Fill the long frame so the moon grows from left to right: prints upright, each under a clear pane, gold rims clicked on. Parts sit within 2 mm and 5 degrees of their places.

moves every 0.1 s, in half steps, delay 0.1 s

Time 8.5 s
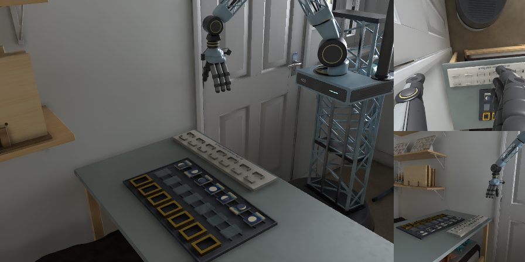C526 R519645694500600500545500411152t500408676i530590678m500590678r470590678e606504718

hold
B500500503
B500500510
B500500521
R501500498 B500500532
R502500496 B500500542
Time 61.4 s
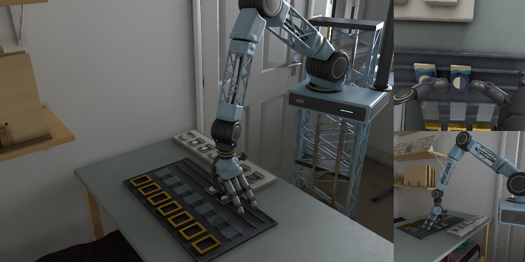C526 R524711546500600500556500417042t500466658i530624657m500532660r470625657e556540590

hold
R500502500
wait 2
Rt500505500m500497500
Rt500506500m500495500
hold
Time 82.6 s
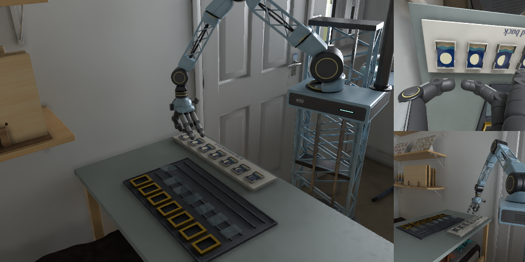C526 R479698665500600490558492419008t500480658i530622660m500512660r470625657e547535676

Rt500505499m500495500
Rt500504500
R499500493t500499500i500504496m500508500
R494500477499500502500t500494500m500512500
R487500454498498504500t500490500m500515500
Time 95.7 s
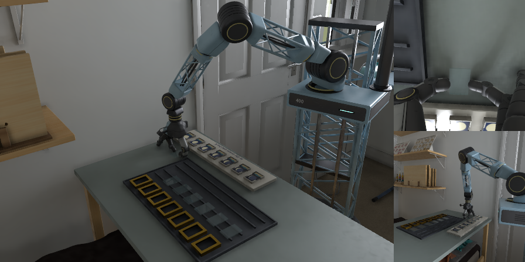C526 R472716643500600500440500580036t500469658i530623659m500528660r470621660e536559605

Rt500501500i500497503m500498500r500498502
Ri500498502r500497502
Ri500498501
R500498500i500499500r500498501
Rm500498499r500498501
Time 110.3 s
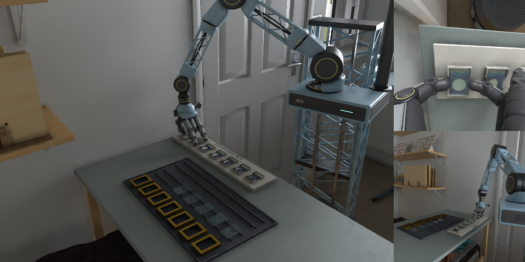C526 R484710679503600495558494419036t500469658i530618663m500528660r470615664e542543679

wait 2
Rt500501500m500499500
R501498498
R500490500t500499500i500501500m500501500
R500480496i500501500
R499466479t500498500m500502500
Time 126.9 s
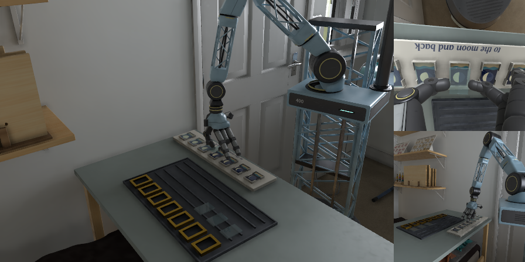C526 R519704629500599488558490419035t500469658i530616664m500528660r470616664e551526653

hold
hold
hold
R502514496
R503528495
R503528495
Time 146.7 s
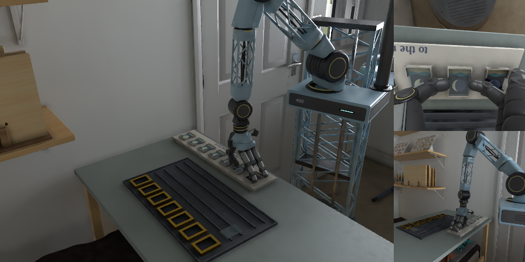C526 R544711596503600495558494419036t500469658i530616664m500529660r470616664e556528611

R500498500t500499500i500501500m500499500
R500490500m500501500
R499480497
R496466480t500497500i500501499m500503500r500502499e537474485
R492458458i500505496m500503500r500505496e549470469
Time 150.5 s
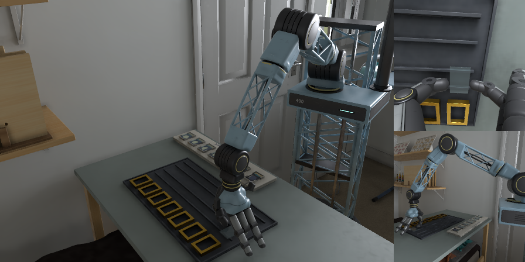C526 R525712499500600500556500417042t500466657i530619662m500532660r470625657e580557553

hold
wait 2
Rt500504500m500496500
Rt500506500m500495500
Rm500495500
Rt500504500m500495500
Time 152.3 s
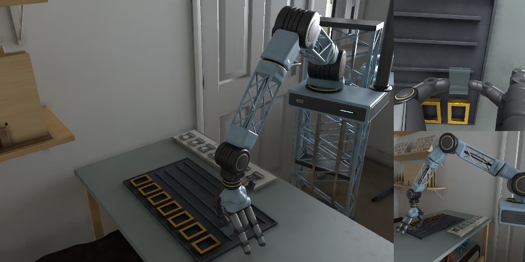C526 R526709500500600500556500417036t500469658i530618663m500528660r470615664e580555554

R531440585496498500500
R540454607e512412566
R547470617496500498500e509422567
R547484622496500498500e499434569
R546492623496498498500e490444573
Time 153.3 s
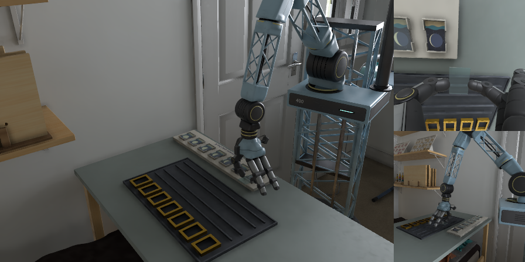C526 R547697557499600491558493419036t500469658i530619662m500528660r470615664e578521589

R539512597496500498500e463490571
R532518583
R522522560499500497500
R513524533
R506524514
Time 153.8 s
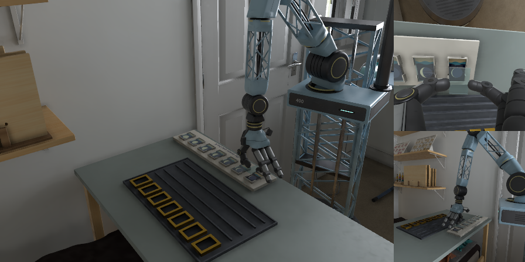C526 R554702578500599488558491419036t500469658i530619662m500528660r470615664e567520607

R503518504
R500510500
hold
hold
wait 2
R501514498
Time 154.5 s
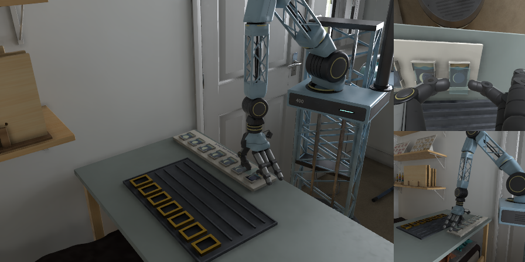C526 R555704579500599489558491419036t500469658i530619662m500528660r470615664e565522607

R501526494499498502500
R501526494
R501514498
R504506506
R503502508501500498500
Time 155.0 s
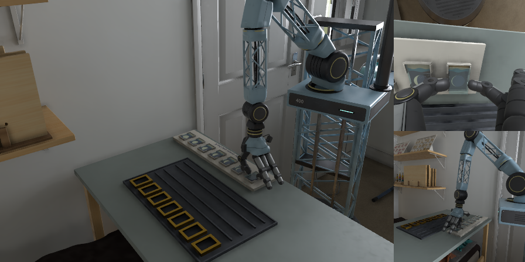C526 R555709578500599488559491420036t500469658i530619662m500528660r470615664e561527605

R502504505504500496500
R500504500510500494500
R499506497509500496500m500497499
R499504497507500499500t500501500
hold
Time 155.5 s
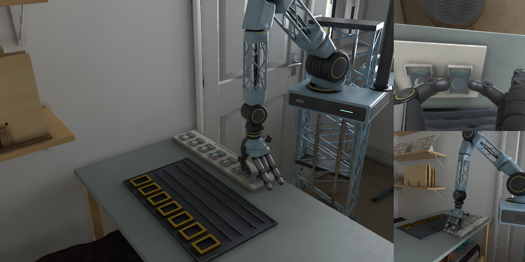C526 R555710579503600493559493419035t500469658i530619662m500528661r470615664e564527598

hold
R500502500502500501500
hold
hold
R500500500
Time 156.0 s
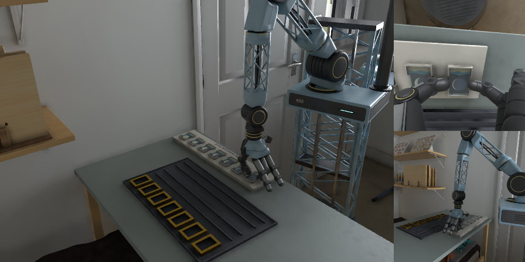C526 R555710579502600495559495419035t500469658i530619662m500528660r470615664e565527596

Rm500498499
Rt500501500m500499500
R500496500t500499500m500501500
R500490500
R499480497500502500500t500498500m500502500
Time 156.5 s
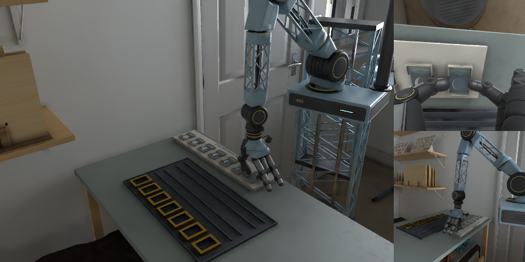C526 R555710579502600495559495419036t500469658i530619662m500528661r470615664e565527596

R493462483500508500500t500496500i500502498m500504500r500504497
R481448466500516500500t500493503i500504497m500507502r500507495
R467446441500530500500t500491508i500504496m500510507r500507494
R455454420502540501500t500489513i500505496m500511512r500505496
R447468404503546499500t500490515m500507513r500503497
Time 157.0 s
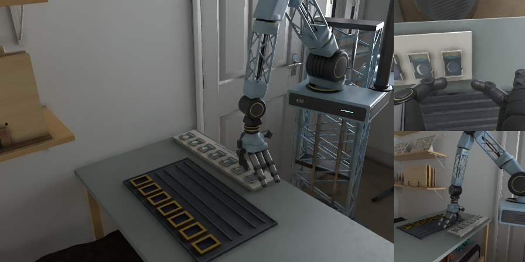C526 R550699570502600495545494411052t500461663i530622659m500537665r470621660e575520595

R444480396503548499500t500490511m500511511
R442490397502552501500t500490506m500511506e545534413
R441496395501552503500t500491502m500511503r500501499
R443500391502552501500
R440502392502552501500
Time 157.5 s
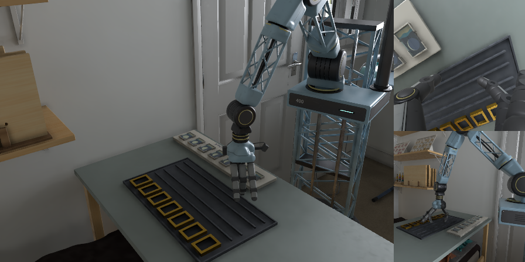C526 R534695539500600497495497400086t500444677i530624657m500554678r470624657e590529570

R439502394502552501500t500498499
R440500392501552503500
R440500392501552503500e517574430
R439502394500552500500e511580434
R441504395500552500500
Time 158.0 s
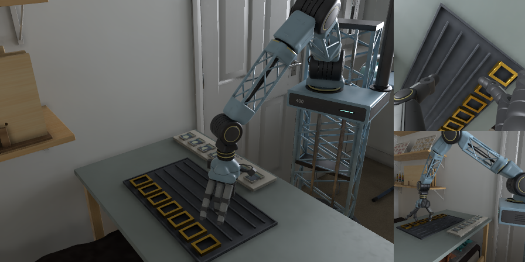C526 R519695511500600500449500414089t500442676i530624657m500555678r470624657e594548551

R441506395499552502500
R446512402499548502500
R452518416497542501500
R462526441497530501500
R476528463497518501500
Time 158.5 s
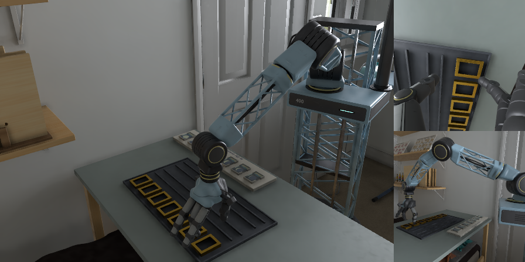C526 R506698487500600501420501440089t500442676i530624657m500555678r470624657e590571540

R488524483497508501500
R496516496
R498510504
hold
hold
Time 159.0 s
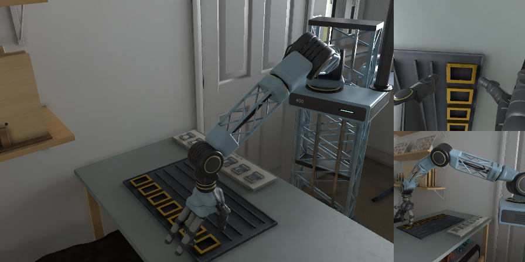C526 R505702485500600500418500443089t500442676i530624657m500555678r470624657e588575540

hold
hold
R497518496
R496534496e496532491
R498534499
R504520502
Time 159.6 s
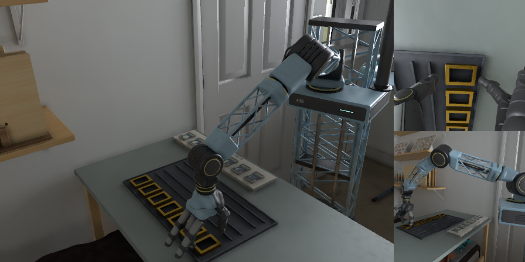C526 R504707485500600500418500443089t500442676i530624657m500555678r470624657e588579538

R507506504500500500500
R506506505
R504506502
R502508501
hold
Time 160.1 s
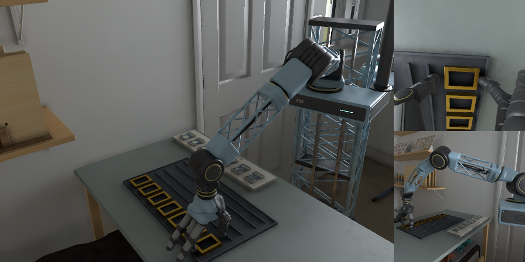C526 R505709485500600500418500443089t500442676i530624657m500555678r470624657e588580538

hold
hold
hold
Rt500504500m500497500
Rt500505500m500495500
Rt500505500
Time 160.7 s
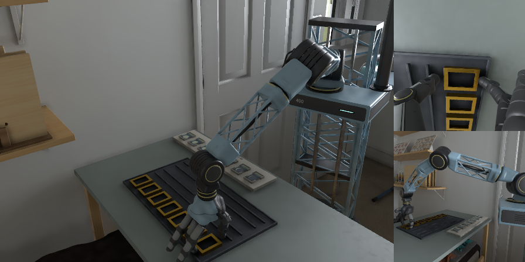C526 R505710485500600500418500443087t500443676i530624657m500554678r470624657e588580538

Rt500505500m500495500
Rt500505500m500495500
Rt500505500m500495498
Rt500501500m500498499
Rt500503500i500497503m500494500r500496504
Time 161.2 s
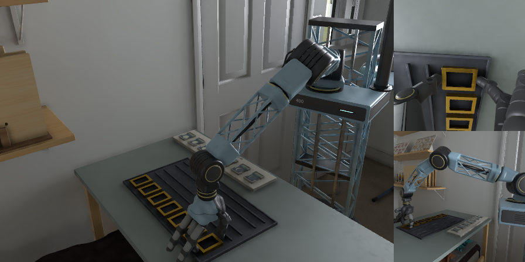C526 R505710485500600500418500443077t500448676i530624657m500549678r470624657e588580538

R500496500i500493506m500494500r500494505
R500492500t500506500i500493506m500492500r500493506
R504472509i500493505r500492506
R513446524i500494504r500492506
R525430548501500503500i500494504r500492506
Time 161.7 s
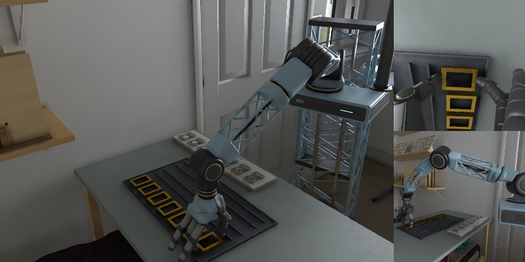C526 R506706486500600500418500443076t500449676i530616664m500548678r470616664e590574539

R541434574i500492505r500492505
R552448593503500504500i500492505r500494504e552400526
R555464605e551410528
R557480609504498502500r500497502e546422529
R560492608504498502500
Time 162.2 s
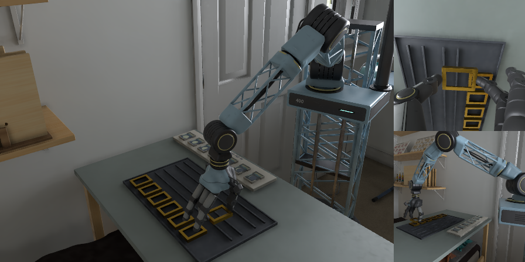C526 R517693508497600500418498443076t500449676i530606670m500548678r470607670e602549547

R560498608504500502500
R560500608505500503500
R557500609505500503500
R558500607503500504500e520448537
R557500609503500504500
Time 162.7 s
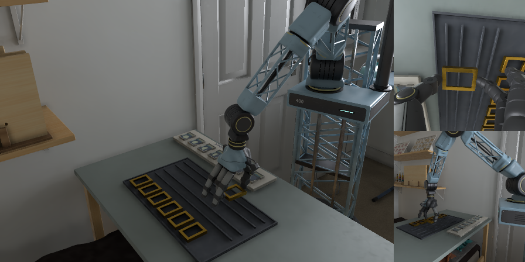C526 R533692537494600502418496443076t500449676i530606670m500548678r470605671e607532558

R560500608504498502500
R560502608504498502500
R557504609504500502500
R555510601504500502500
R548516588504500502500
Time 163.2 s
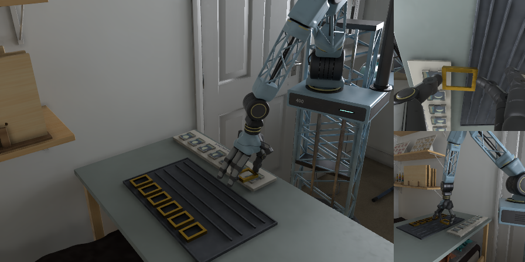C526 R548693565490599503419494442076t500449676i530606670m500548678r470605671e605520572

R537520570
R524522546
R513524522
R505522507
R502516501
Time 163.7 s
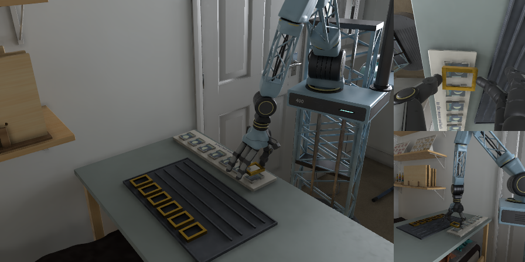C526 R555698578489599504419494442076t500449676i530606670m500548678r470605671e595519578

hold
hold
hold
hold
hold
R504512502
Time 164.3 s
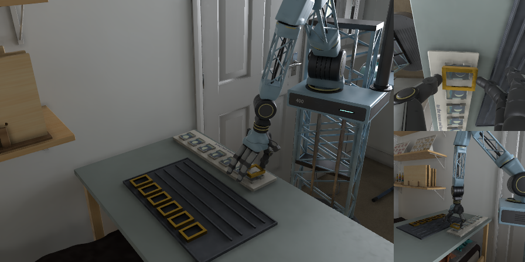C526 R555700578490599504419494442076t500449676i530606670m500548678r470605671e594520578

R510524503
R508524502
R503516499
R497508501
R493504501
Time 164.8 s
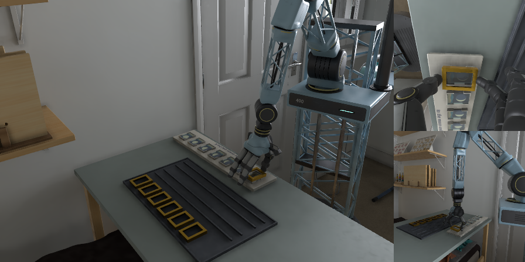C526 R556705579490599504419494442076t500449676i530606670m500548678r470605671e588523578

R493502501498500495500
R495504502496500491500
R496508503495500488500
R496510503496500489500e475510510
R500508500497500492500
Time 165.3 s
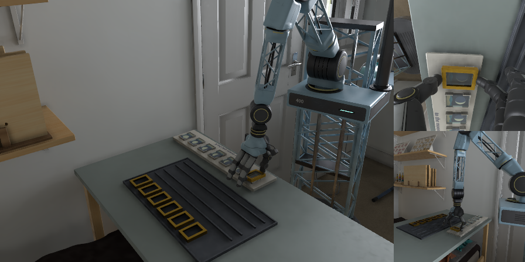C526 R555706579497600502419499442076t500449676i530606670m500548678r470605671e582524581

R503506499
hold
R499502502
R500502500
hold
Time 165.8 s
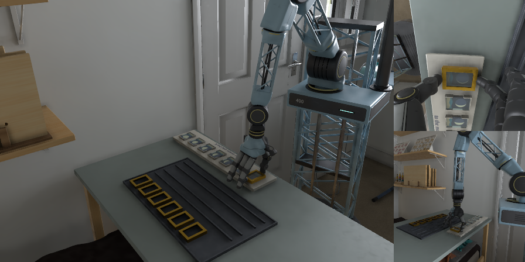C526 R555707579499600501419499442076t500449676i530606670m500548678r470605671e580525582

Rt500504500m500494500
Rt500501500m500498500
R500500500t500499500m500501500
hold
Rt500499500m500501500
Rt500499500m500501500
Rt500496500m500503500
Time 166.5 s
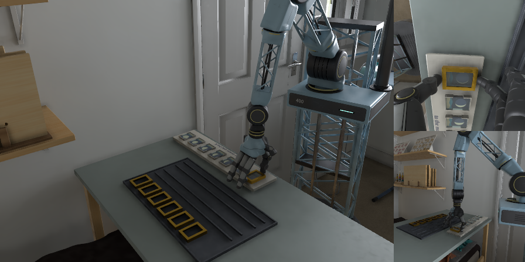C526 R555707579499600501419499442079t500448676i530606670m500550678r470605671e580525582

Rt500496500
Rt500497500i500503498r500503498
Rt500499500i500511493r500511493
Ri500513491r500515490
R500494500i500513491r500514490
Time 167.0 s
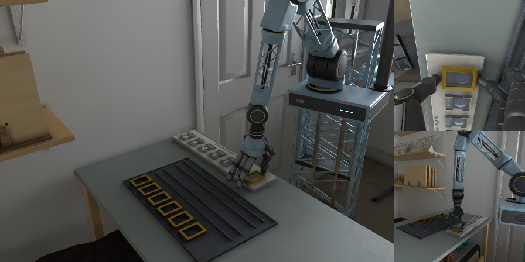C526 R555707579498600501419499442084t500445676i530612667m500553678r470612667e580525582

R500488500i500509493r500509493
R500484500i500506495r500505495
R500484500r500503497
Ri500503497
hold
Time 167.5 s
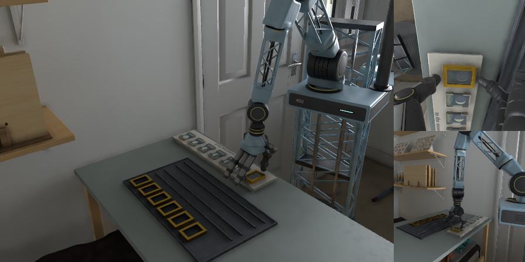C526 R555704579498600501419499442084t500445676i530622660m500553678r470623658e584523582

R499500502
hold
hold
hold
R496502498t500503500i500503497m500497500
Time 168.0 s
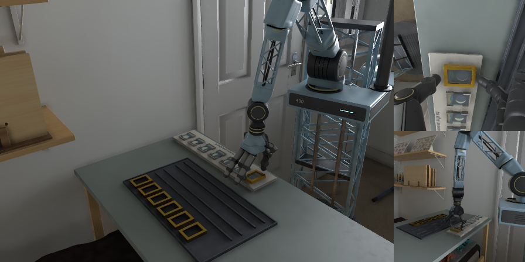C526 R555704579499600501419499442084t500445676i530622659m500553678r470624657e584523582

R495504497499500497500t500507499m500493499
R495504497t500510494m500490493
R497504501498500499500t500512489i500503497m500488488
R500504500t500512485m500491488
R500504500t500505492
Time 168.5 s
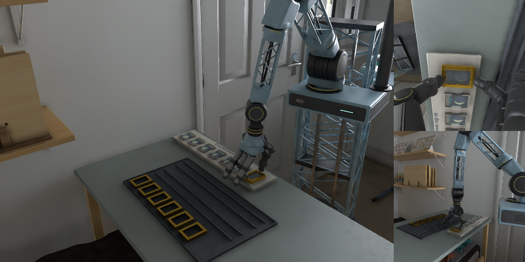C526 R554705579500600500419500442057t500458667i530621660m500538667r470624657e582523583

R500504500t500502495m500497494
R502504501
R500506500t500500499
R500506500t500501498
R500508500t500500503i500503497m500498499r500499501
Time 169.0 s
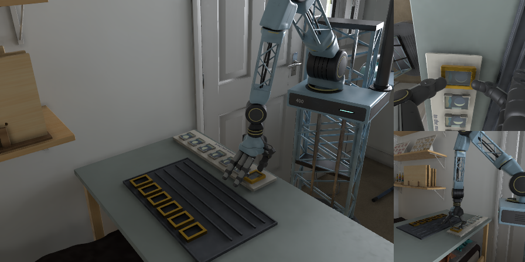C526 R554706578500600500419500442050t500462661i530621660m500535662r470624657e580525583

R502510501i500499500m500496499r500494505
R500514500t500500499i500504496m500501500r500501499
R500518500i500505496
R498524499i500509492m500502501
R498528499t500500499i500505496m500502501
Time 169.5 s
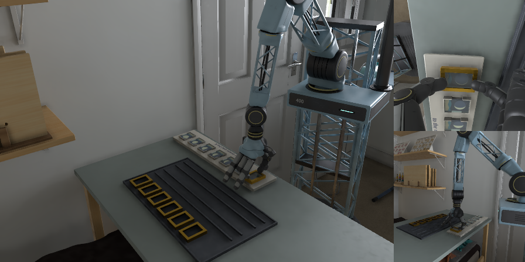C526 R555709578500600500419500442048t500462658i530622659m500534659r470624657e577527583

R500534500i500502498m500502503
R498538499500500500500m500502504
R498538499t500501504i500501499m500502506
Rt500501505
Rt500501506m500503508
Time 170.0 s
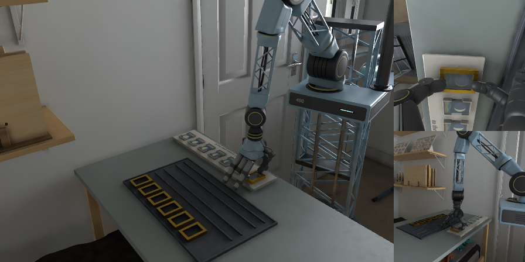C526 R555710579500600500419500442049t500462655i530623659m500535657r470625657e575527583

Rt500501507
R498532499t500500508m500504510
R498516499t500495514m500508515
R498496499t500493517m500510520
R498478499t500490518m500517523
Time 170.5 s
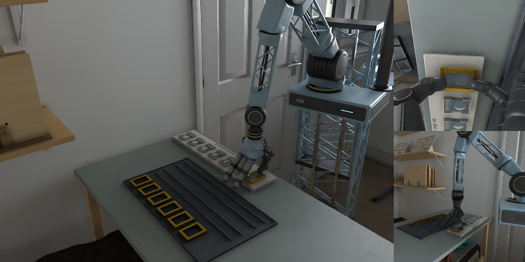C526 R554707578500600500419500442045t500463664i530623658m500532665r470625657e579525583

R499466497t500487513
R487464485t500484507m500529511
R470464465t500488502m500526503
R451466442t500492499m500509497
R436472421m500500495e548518439
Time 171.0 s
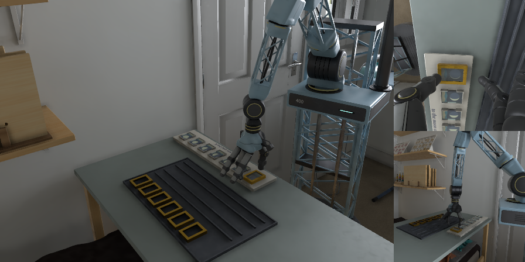C526 R549698572500600500419500442092t500444677i530624658m500559682r470625657e591521579

R424482406
R420488400500502500500t500499499
R418494399m500500499
R418500399
R418502399e490558448
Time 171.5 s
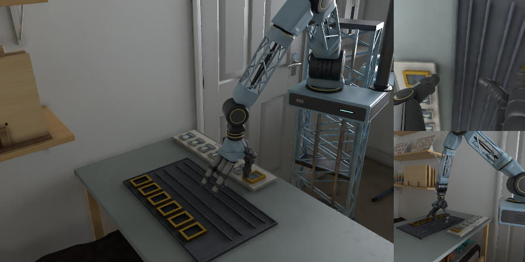C526 R531695549501600500418501442090t500442676i530624658m500556678r470625657e595530566

R420502400499500502500
R420500400
R420502400
R418504401496502503500
R419508402e465580467
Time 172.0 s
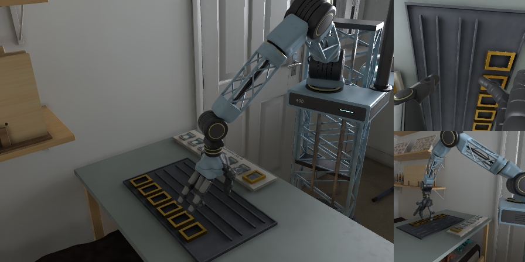C526 R510695522501600501418501443090t500442676i530624658m500556678r470625657e590547554

R427514412
R439522425
R457524447
R473526469
R489522486
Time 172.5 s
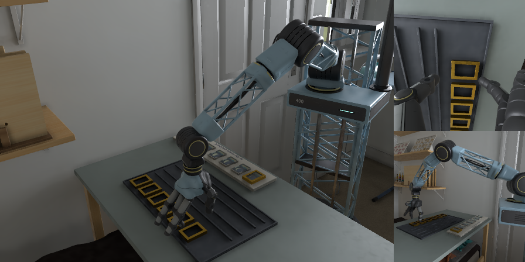C526 R494700502500600501418501443090t500442676i530624658m500556678r470625657e580569547

R497518496
hold
R499504502
R499500502
hold
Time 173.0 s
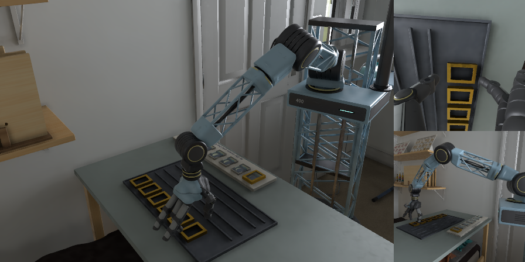C526 R494702501500600500418500443090t500442676i530624658m500556678r470625657e579570546

hold
hold
R496518498
R496536496
R497536496
R502520501
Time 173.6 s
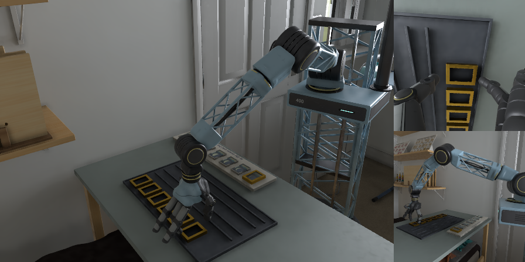C526 R493707501500600500418500443090t500442676i530624658m500556678r470625657e578574546

R507508504500500500500
R507506504
R504508502
R502508501
hold
